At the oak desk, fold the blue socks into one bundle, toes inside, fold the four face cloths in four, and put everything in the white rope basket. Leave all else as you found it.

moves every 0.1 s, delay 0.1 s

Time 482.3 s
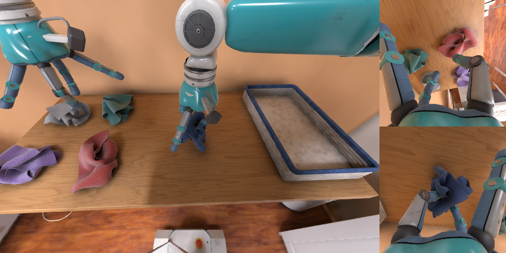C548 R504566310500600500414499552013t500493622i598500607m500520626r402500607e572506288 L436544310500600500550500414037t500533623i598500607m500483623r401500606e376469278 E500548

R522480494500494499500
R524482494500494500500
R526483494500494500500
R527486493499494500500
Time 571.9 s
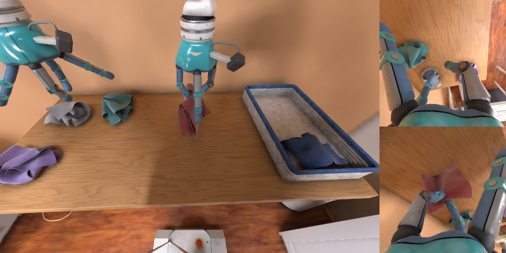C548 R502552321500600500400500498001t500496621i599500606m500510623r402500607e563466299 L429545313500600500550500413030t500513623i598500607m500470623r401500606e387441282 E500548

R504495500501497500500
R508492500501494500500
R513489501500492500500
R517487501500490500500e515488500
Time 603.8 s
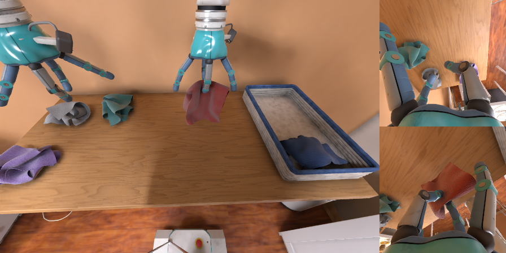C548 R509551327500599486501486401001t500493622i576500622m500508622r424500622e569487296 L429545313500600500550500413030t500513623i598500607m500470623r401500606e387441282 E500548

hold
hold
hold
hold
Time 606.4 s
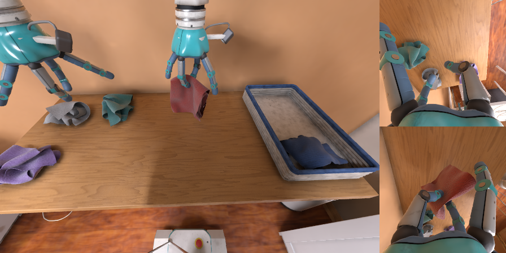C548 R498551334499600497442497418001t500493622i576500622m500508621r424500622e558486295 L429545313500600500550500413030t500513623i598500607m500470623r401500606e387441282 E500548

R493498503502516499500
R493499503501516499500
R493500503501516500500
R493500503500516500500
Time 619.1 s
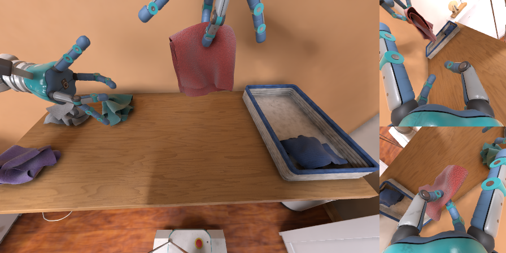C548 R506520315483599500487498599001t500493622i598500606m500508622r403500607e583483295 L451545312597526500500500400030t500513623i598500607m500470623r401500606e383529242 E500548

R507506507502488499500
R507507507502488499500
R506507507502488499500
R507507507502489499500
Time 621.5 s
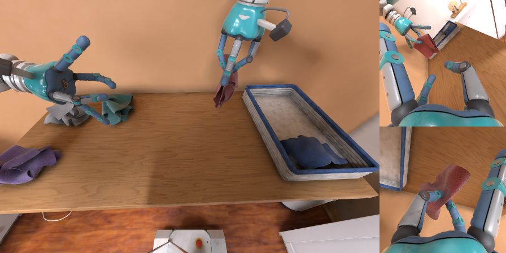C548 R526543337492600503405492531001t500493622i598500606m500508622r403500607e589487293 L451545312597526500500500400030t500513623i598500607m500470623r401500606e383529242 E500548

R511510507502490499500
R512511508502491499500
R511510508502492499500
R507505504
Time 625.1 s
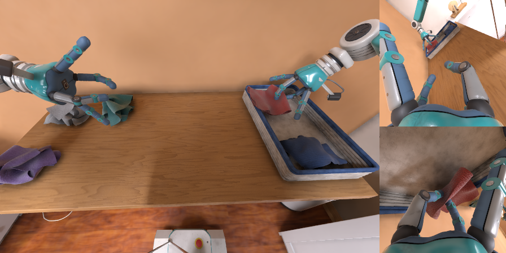C548 R579575347447584506415447493001t500493622i598500606m500508622r403500607e608505276 L451545312597526500500500400030t500513623i598500607m500470623r401500606e383529242 E500548

R518503499500500496500
R517502499500501496500
R514501500500501497500
R512500500500500498500
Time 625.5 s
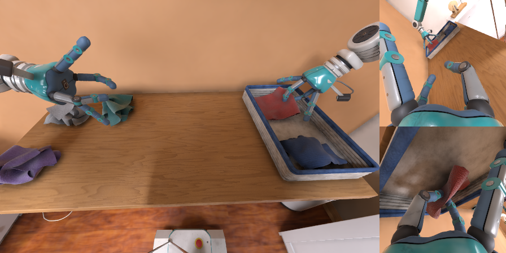C548 R587577347451587506413451494001t500493622i598500606m500508622r403500607e608504276 L451545312597526500500500400030t500513623i598500607m500470623r401500606e383529242 E500548

R508499499
R505499499500500499500
hold
hold
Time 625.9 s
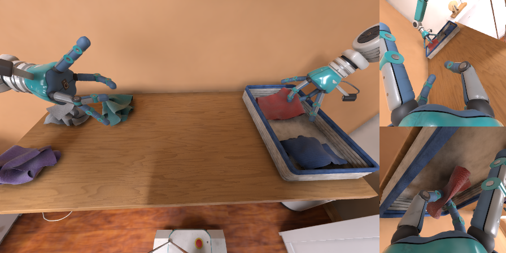C548 R591577347453588506412453494001t500493622i598500606m500508622r403500607e608503277 L451545312597526500500500400030t500513623i598500607m500470623r401500606e383529242 E500548

hold
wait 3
R501502499
R501505499
R500503499
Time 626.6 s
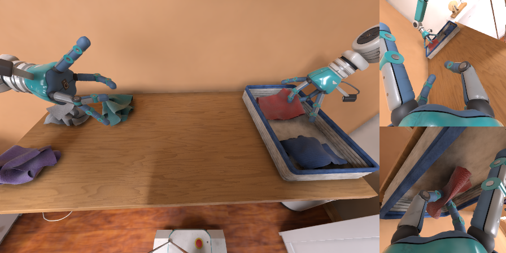C548 R591579347453588506412453494001t500493622i598500606m500508622r403500607e607504278 L451545312597526500500500400030t500513623i598500607m500470623r401500606e383529242 E500548

hold
hold
Rt500506497m500507501
Rm500509499
Rm500509500
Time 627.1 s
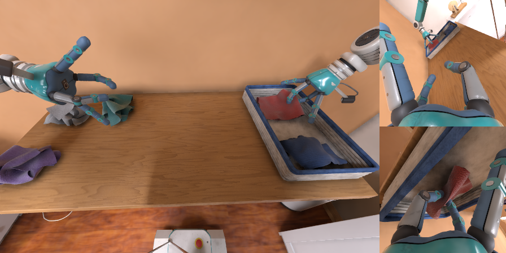C548 R591579347453588506412453494002t500495622i598500606m500510622r403500607e606504278 L451545312597526500500500400030t500513623i598500607m500470623r401500606e383529242 E500548

Rm500511501
Rm500513502
hold
hold
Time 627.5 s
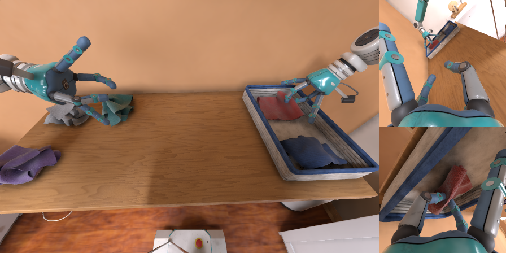C548 R591579347453588506412453494011t500499619i598500606m500523623r403500607e607504278 L451545312597526500500500400030t500513623i598500607m500470623r401500606e383529242 E500548

hold
hold
Rm500501500
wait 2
R504496500
R507493500
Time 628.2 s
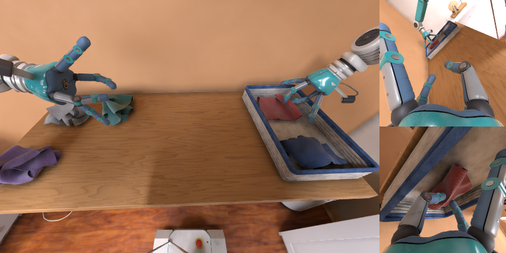C548 R591579347453588506412453494016t500499619i598500606m500528623r403500607e607504278 L451545312597526500500500400030t500513623i598500607m500470623r401500606e383529242 E500548

R508489499
R509486498500500498500
R508482496500500497500
R506478494500500496500e524487489
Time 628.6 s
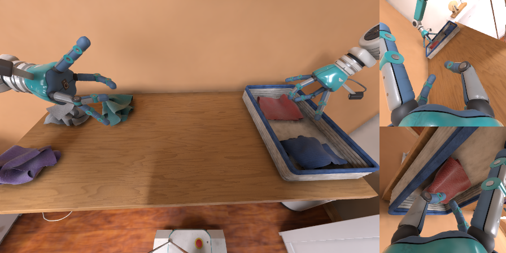C548 R595575347454589506411454494016t500499619i598500606m500528623r403500607e610502277 L451545312597526500500500400030t500513623i598500607m500470623r401500606e383529242 E500548

R502476493500501494500e525484488
R498476492500501493500e522484488
R495478489500500492500
R492479487500500492500
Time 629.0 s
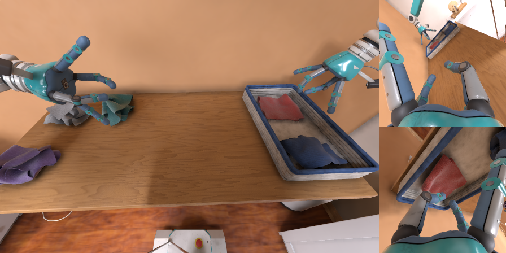C548 R596566345462592507408462495016t500499619i598500606m500528623r403500607e620496272 L451545312597526500500500400030t500513623i598500607m500470623r401500606e383529242 E500548

R491480486500501492500
R491482486500501492500
R490483487499500493500
R488484487498500493500
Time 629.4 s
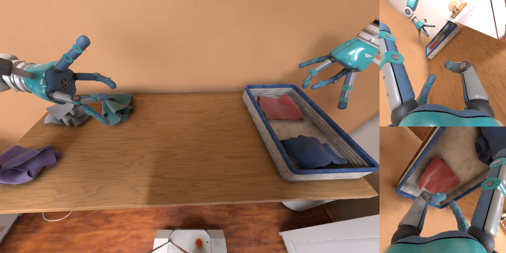C548 R593558339474596507403474496016t500499619i598500606m500528623r403500607e626489268 L451545312597526500500500400030t500513623i598500607m500470623r401500606e383529242 E500548

R487485486497500493500
R486486486497500493500
R486489487497500494500
R487490489498500495500
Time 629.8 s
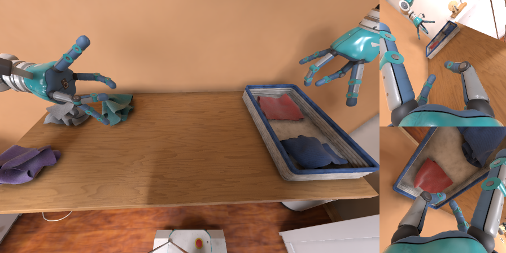C548 R587552333485599503401485496016t500499619i598500606m500528623r403500607e628485268 L451545312597526500500500400030t500513623i598500607m500470623r401500606e383529242 E500548

R490493490498500496500
R493495493
R495497496499500499500
R498498498
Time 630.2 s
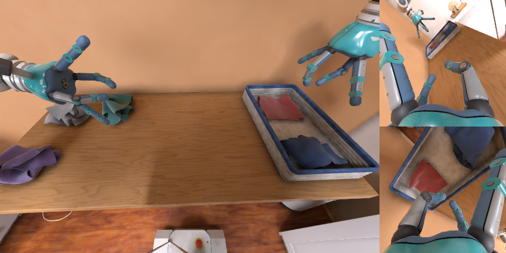C548 R583549329491600501400491497016t500499619i598500606m500528623r403500607e627483269 L451545312597526500500500400030t500513623i598500607m500470623r401500606e383529242 E500548

hold
hold
L498498500501500503500
L495498501501500506500
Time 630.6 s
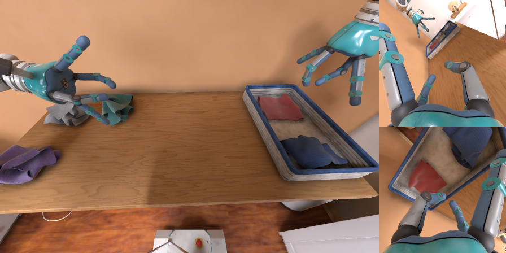C548 R582549329491600500400491497016t500499619i598500606m500528623r403500607e627483269 L451545312597526500500500400030t500513623i598500607m500470623r401500606e383529242 E500548

L493499502500500509500
L491499503500500512500
L489499504500500514500
L488500505500500516500
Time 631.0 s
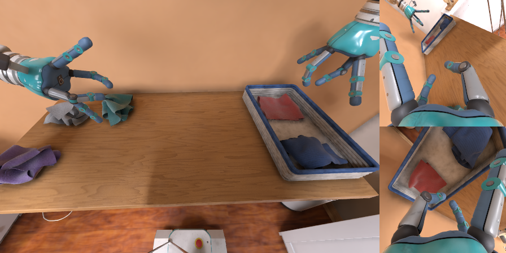C548 R583549329491600500400491497016t500499619i598500606m500528623r403500607e627483269 L448545313592539500500500400030t500513623i598500607m500470623r401500606e380525244 E500548

L488501505500500517500
L489501506500500517500
L491501506500500516500
L491502505500500516500
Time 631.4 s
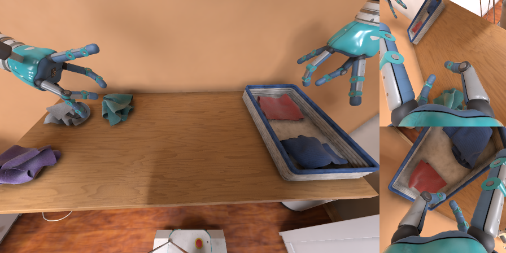C548 R583549329491600500400491497016t500499619i598500606m500528623r403500607e627483269 L443546316580560500500500400030t500513623i598500607m500470623r401500606e375518249 E500548

L491503505500500517500
L492503506500500517500
L492504507500500517500
L493505507500500516500
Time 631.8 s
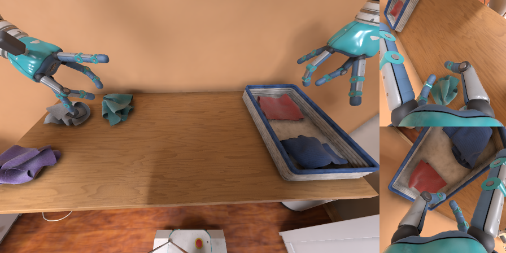C548 R583549329491600500400491497016t500499619i598500606m500528623r403500607e627483269 L438549319562578500500500400030t500513623i598500607m500470623r401500606e373511255 E500548

L493506507500500517500
L493507507500500517500
L494508507500500517500
L495509507500500516500
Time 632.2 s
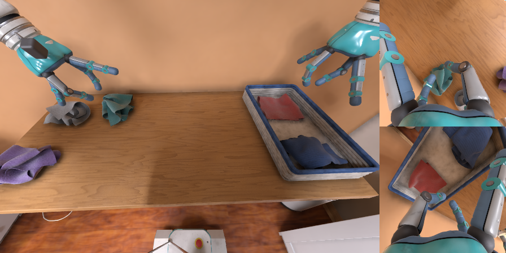C548 R583549329491600500400491497016t500499619i598500606m500528623r403500607e627483269 L434552323541591500500500400030t500513623i598500607m500470623r401500606e374507261 E500548

L496510507500500516500
L496510507500500516500
L496509507500500515500
L497509506500500513500
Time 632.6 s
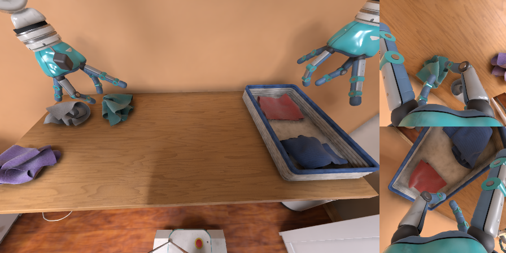C548 R583549329491600500400491497016t500499619i598500606m500528623r403500607e627483269 L432557326517599500500500400030t500513623i598500607m500470623r401500606e379504269 E500548

L498508504501500510500
L499505502501500508500
L499502501
R500498499 L500500500500500501500
